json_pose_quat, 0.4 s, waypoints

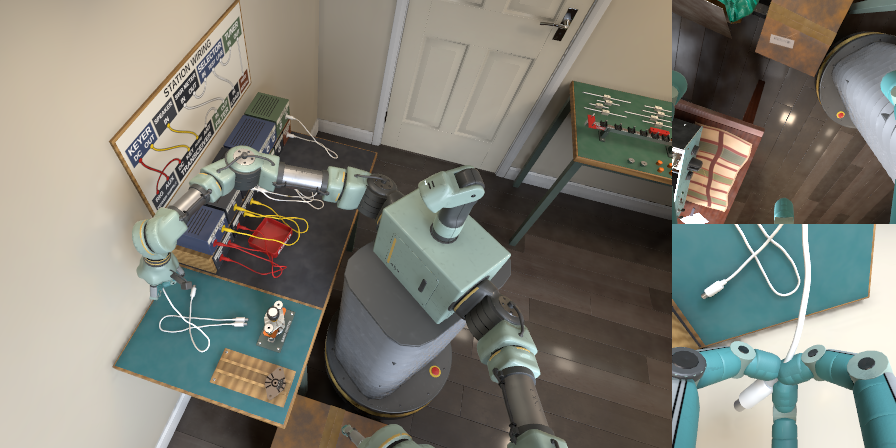R 643 -363 203, 23 -8 -97, 96 -11 24, 0, tips 0 -11 131, 3 1 131, -7 5 130. L 458 281 310, 0 0 -100, 0 -100 0, 142, tips 0 82 147, 71 -41 147, -71 -41 147. Base. Camera 572 243 1190, -36 -43 -83, -81 59 5
{"right": {"position": [0.643, -0.363, 0.203], "rotation": [0.110, 0.743, 0.658, 0.059], "gripper": 0.000, "thumb": [0.000, -0.011, 0.131], "index": [0.003, 0.001, 0.131], "middle": [-0.007, 0.005, 0.130]}, "left": {"position": [0.458, 0.281, 0.310], "rotation": [0.000, 1.000, 0.001, -0.001], "gripper": 0.142, "thumb": [0.000, 0.082, 0.147], "index": [0.071, -0.041, 0.147], "middle": [-0.071, -0.041, 0.147]}, "base": [0.000, 0.000, 0.000]}

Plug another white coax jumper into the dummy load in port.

{"right": {"position": [0.667, -0.364, 0.259], "rotation": [0.188, 0.467, 0.864, 0.025], "gripper": 0.008, "thumb": [0.000, 0.004, 0.119], "index": [-0.017, -0.009, 0.111], "middle": [0.011, -0.006, 0.113]}, "left": {"position": [0.458, 0.282, 0.310]}}
